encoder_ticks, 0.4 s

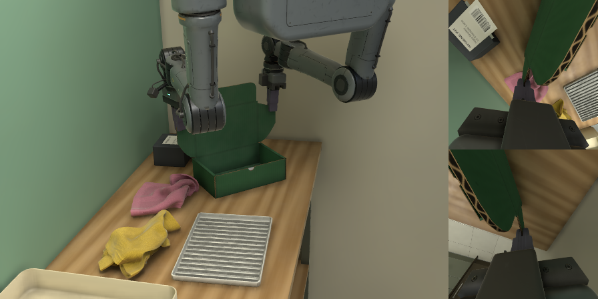R joints 3 -4 -3 99 -6 -102 -73, 449 -187 196, 1 4 -100, 99 -14 0, 2. L joints 4 -3 -12 98 2 -101 -72, 447 144 196, 0 -4 -100, -99 -14 0, 2. Torso joints 713. Base. Camera -1026 727 778, 83 -41 -39, -46 -89 -3
2081,2004,2014,3173,1980,893,1218,2,2091,2015,1916,3160,2066,896,1231,2,713,0,0,2048

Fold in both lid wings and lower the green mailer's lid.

2031,2047,1924,3233,2127,903,1527,0,2055,2064,1818,3212,2219,904,1548,0,713,0,0,2048
